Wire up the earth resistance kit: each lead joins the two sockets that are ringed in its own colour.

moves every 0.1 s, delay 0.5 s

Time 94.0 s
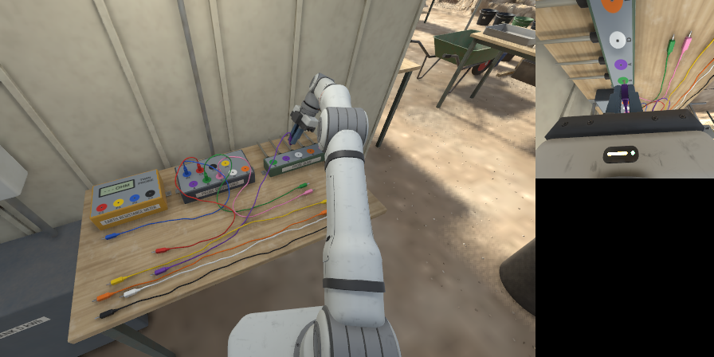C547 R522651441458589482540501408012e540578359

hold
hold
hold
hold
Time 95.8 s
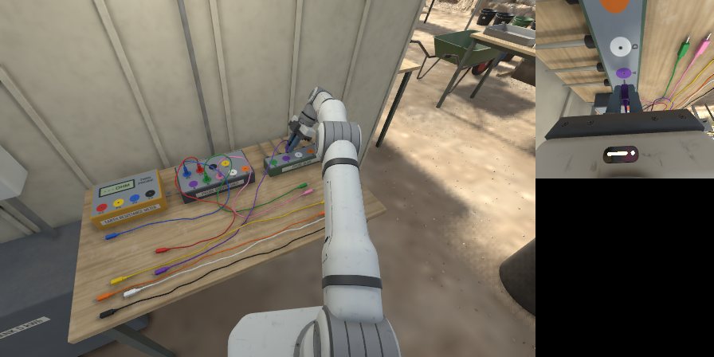C546 R521662441454587480540500408012e541590363

R500503500
R500505500
R499505500
hold
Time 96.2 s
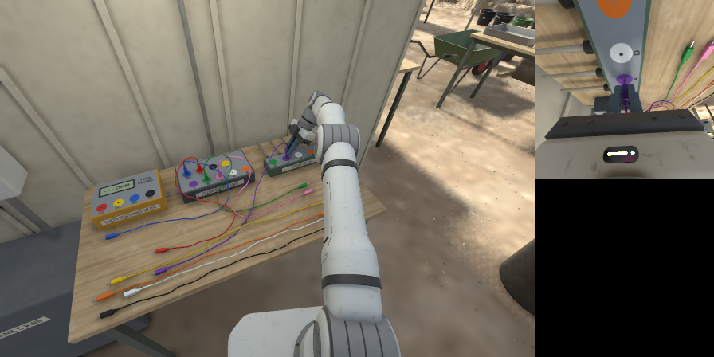C546 R520665441454587480540500408012e540591363

hold
hold
R500506500
R500509500
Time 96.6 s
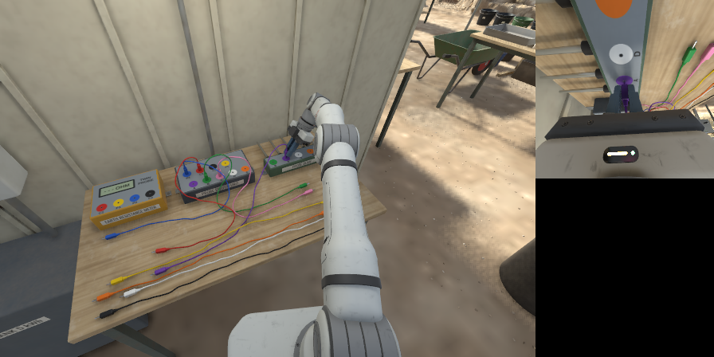C546 R520666441454587480540500408012e540592363

R500512500
R500514500
R500517500
R499516500
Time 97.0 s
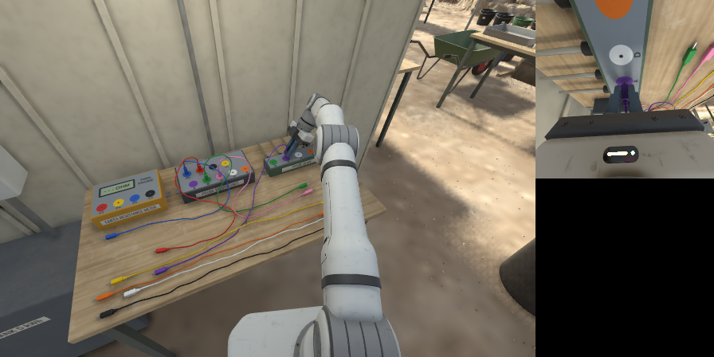C546 R520667441454587480540500408012e540592364

R499516500
R499515500
R499511500
R500506500
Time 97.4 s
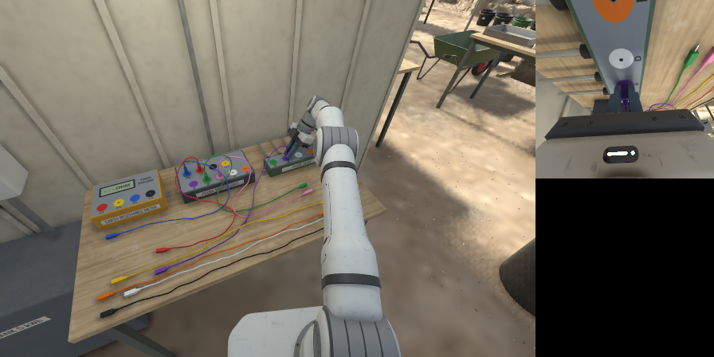C546 R520669441454586480540500409012e541594364

R500502500
R500499500
hold
R500498500
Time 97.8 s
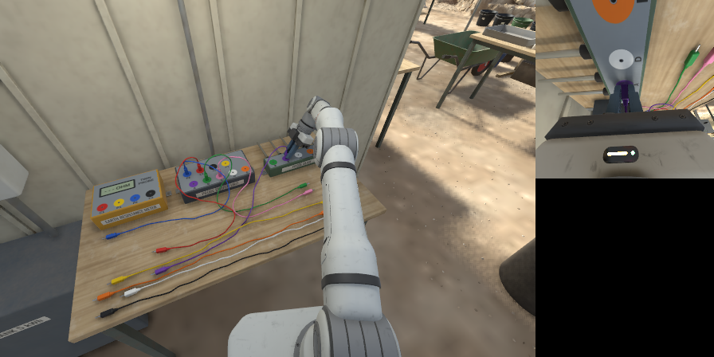C546 R520669442453586480540500408012e541594365

hold
R500498500501500500500
hold
hold
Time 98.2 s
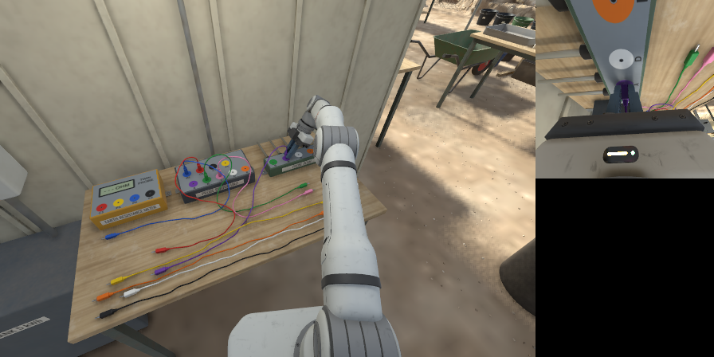C546 R520669441454587480540500408012e540593363

R500498500500500500512
hold
hold
hold
hold
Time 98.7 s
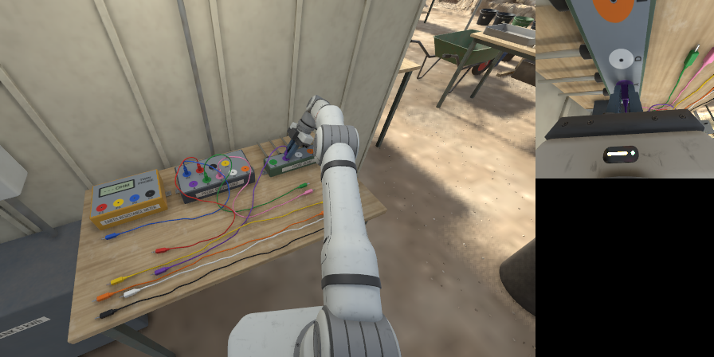C547 R520669441455587480540500408012e540592363

R502497500
R505490502
R512478505501500499500
R517470504502501496500
